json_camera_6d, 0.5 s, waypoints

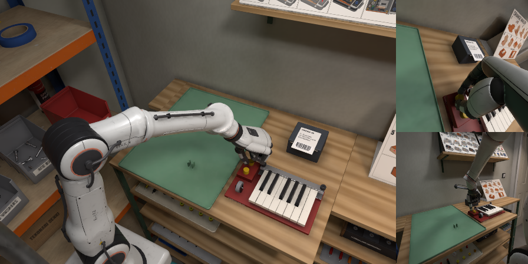R 192 97 1087, 5 68 73, 97 -20 11, 3, tips 17 49 176, 23 84 177, 9 64 89, -14 61 79, -31 59 72. Base. Camera 1801, -9 -69 -71
{"arm": {"position": [0.192, 0.097, 1.087], "rotation": [-0.222, -0.702, 0.676, 0.974, -0.198, 0.114], "gripper": 0.003, "thumb": [0.017, 0.049, 0.176], "index": [0.023, 0.084, 0.177], "middle": [0.009, 0.064, 0.089], "ring": [-0.014, 0.061, 0.079], "little": [-0.031, 0.059, 0.072]}, "base": [0.000, 0.000, 0.000]}

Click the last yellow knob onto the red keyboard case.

{"arm": {"position": [0.190, 0.099, 1.088], "rotation": [-0.222, -0.702, 0.676, 0.973, -0.198, 0.114], "gripper": 0.000, "thumb": [0.022, 0.069, 0.170], "index": [0.026, 0.066, 0.171], "middle": [0.009, 0.063, 0.089], "ring": [-0.015, 0.061, 0.079], "little": [-0.030, 0.059, 0.072]}, "base": [0.000, 0.000, 0.000]}
